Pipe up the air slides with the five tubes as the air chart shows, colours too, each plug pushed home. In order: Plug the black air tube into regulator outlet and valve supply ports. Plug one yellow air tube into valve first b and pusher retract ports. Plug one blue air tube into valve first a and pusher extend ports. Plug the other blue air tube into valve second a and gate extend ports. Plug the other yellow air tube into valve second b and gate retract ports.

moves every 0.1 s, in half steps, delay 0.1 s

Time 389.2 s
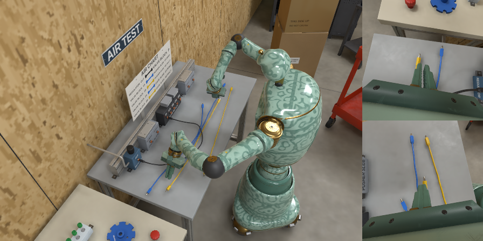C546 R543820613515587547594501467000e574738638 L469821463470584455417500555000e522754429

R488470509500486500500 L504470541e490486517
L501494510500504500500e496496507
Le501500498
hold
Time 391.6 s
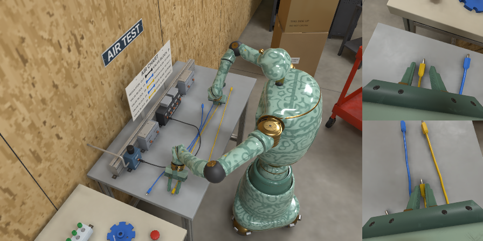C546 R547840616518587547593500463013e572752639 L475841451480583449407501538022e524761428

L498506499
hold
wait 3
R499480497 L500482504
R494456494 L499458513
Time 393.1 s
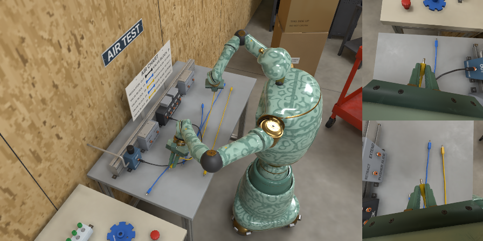C546 R538810618505587549599501490013e579735642 L474812475466584457422501563013e520749434

R466462527500470500500 L502464609500532500500
R469472526502470501500 L507474610503532499500
R469482526502470501500 L507480612503534499500
R469490526500470500500 L506488614502534501500
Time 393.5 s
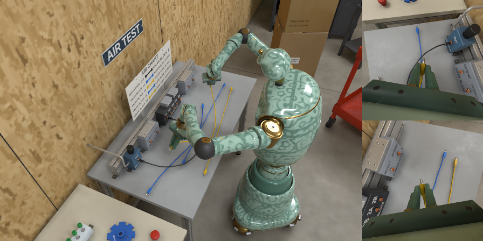C546 R531802624494587550599500513013e583735646 L475804498457584466440501580013e514745447

R471496527499470502500 L508496615502532501500
R473500526501470503500 L511502614500532500500
R474506525501470503500 L512508615500534500500
R474512522500468500500 L513512614502534501500
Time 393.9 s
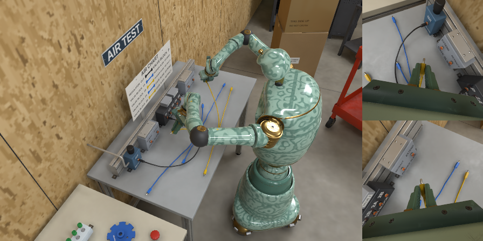C546 R524801629482587547594500535013e588741651 L477803523451584477461502592013e510745464

R475520523500468500500 L514520612502532501500
R478524522499470502500 L515524610502532501500
R479530520499470502500 L516530608502534501500
R480534519500470500500 L516534608503534499500
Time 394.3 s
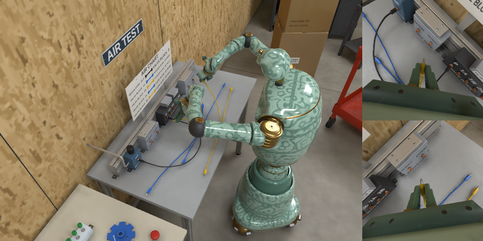C546 R519805634472587542583500555013e592748655 L480807548447584490485502599013e509751482

R480540519500470500500 L517542607503534499500e513540565
R479544516499470502500 L518546602503532502500
R480548514499468502500 L515548591502532504500
R482548511499468502500 L513548581502534501500
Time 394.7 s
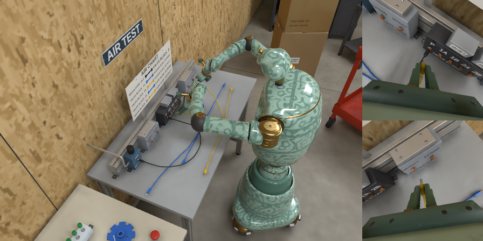C546 R514813639464587534569500573013e595756657 L484816571446584504509502600013e513759497

R483544509499470502500 L506546566502534501500
R485542505499470502500 L500542553502532501500
R486534504499476502500 L496534535502528501500
R489526503499482502500 L494526522502520501500
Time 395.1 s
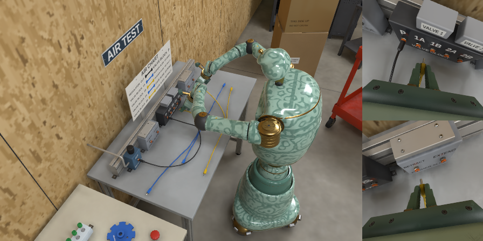C546 R510823641456586525550500587013e598762658 L485826587449584517533502594013e516768506

R493514501500490500500 L493514508502510501500
hold
hold
hold
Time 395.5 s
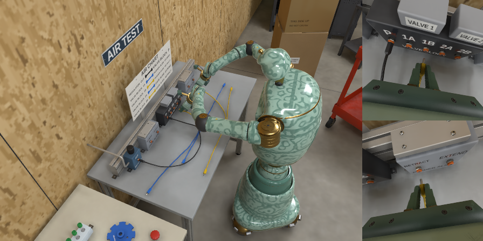C546 R508827642454586521542500591013e598764658 L485829590450584522542501591013e517770506

hold
hold
hold
L501498498
hold
L501498498
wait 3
R490500506 L490498506
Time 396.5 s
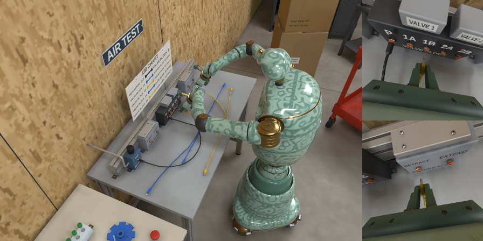C546 R508827642454586521543500591013e598764658 L485829590450584522542501591013e517770506

R478500510 L480498511501502498500
R479500509 L480498511
R484498507 L484498507500500500500
R487496506 L487498506
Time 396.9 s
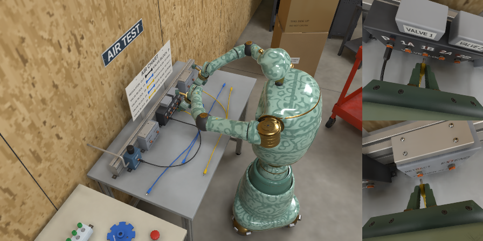C546 R504827643454586521543500590013e596765657 L481829591451584523543500590013e518771508

R488498505 L488498505
R491498504 L492498502
L495498501
R497498501501500503500
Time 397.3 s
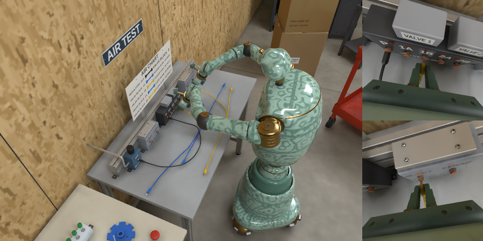C546 R502827644455587521542500591013e594765656 L479829592452585522543501590013e519771510

hold
hold
R491498504 L489498503
R484498507 L483498506
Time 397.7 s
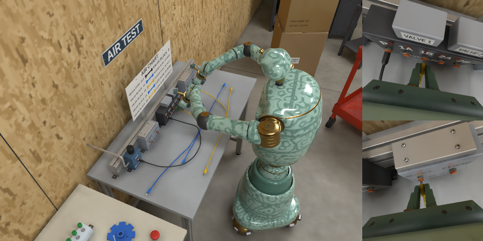C546 R502827644454586521543501590013e594765656 L479829592451585522542501591013e519771510

R482498508 L482498508
R479498509 L479498509
R481498510
hold
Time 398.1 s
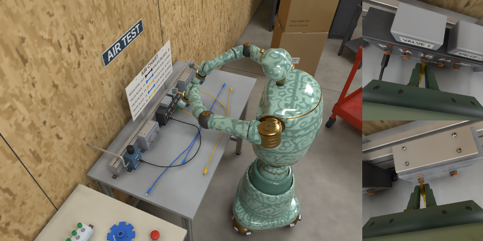C546 R500827645455587521542500591013e592765655 L477829593452585522542501591013e521771512

hold
R497498501 L496498500
R504498498 L502498497
L504498498
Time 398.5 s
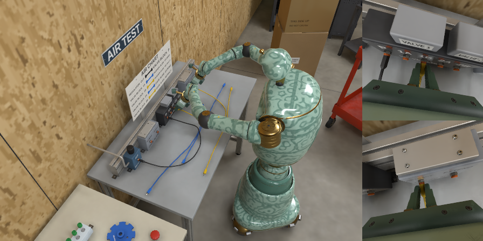C546 R500827645455587521542501591013e593765655 L477829593452585522543501591013e520771512

R504498498
hold
hold
hold
R504498498500500500516 L504498498500500500516
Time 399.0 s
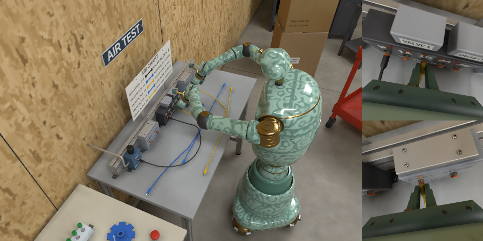C546 R500827645454586521542501591013e593765656 L477829593451584522543501590013e520771511

hold
hold
hold
R502496501 L501498498
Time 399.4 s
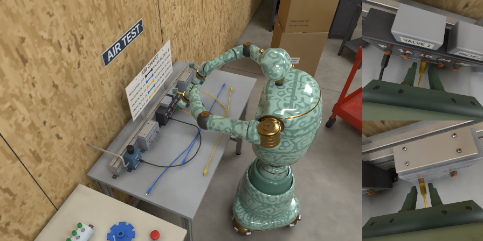C546 R501827645454586521542501591029e594765656 L477829593451584523543501590029e520771511

R505484499 L503486495
R509472496 L507472492
R516464496 L512464484
R523460497500500500507 L513460473500498500507
